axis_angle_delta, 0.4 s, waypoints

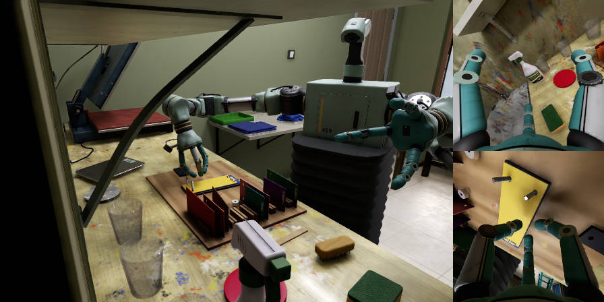R 448 -358 53, -3 38 -92, -54 -78 -30, 24, tips 0 -20 147, 18 10 147, -17 10 147. L 541 198 287, 91 -40 -8, -41 -90 -16, 142, tips 0 82 147, 71 -41 147, -71 -41 147. Base. Camera 1116 298 445, -74 -59 -32, -62 78 -1

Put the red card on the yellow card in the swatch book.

right position: 0.8 1.8 1.7; rotation: -0.16 -0.59 0.79 6.4; gripper: 1.8; thumb: 0.0 0.3 -0.1; index: -0.3 -0.2 -0.1; middle: 0.2 -0.1 -0.1
left position: 0.0 0.0 0.0
base: 0.0 0.0 0.0
